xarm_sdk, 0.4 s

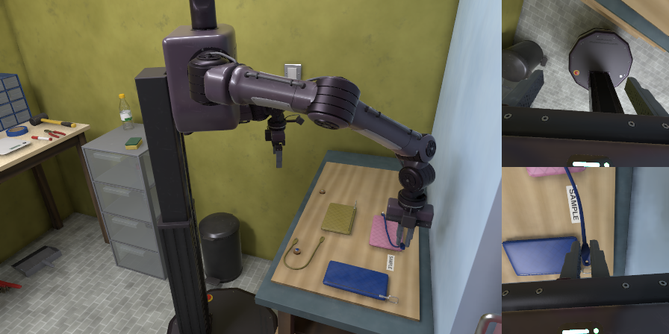R 573 -315 988, -1 0 -100, 90 -43 -1, 12. L 272 143 1042, 0 0 -100, 0 -100 0, 110. Base. Camera 145 -1073 1650, 2 88 -47, 100 -4 -4
right.set_servo_cartesian([573.1, -315.3, 988.2, -179.6, 0.0, 64.8])
right.set_gripper_position(90)
left.set_servo_cartesian([271.6, 143.2, 1041.8, -180.0, 0.1, 0.0])
left.set_gripper_position(850)
base.move(0.0, 0.0, 0.0)

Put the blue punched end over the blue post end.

right.set_servo_cartesian([551.4, -358.3, 924.6, -179.8, 0.0, 64.8])
right.set_gripper_position(3)
left.set_servo_cartesian([271.6, 143.3, 1041.5, -180.0, 0.1, 0.0])
base.move(-0.1, -0.1, 0.0)
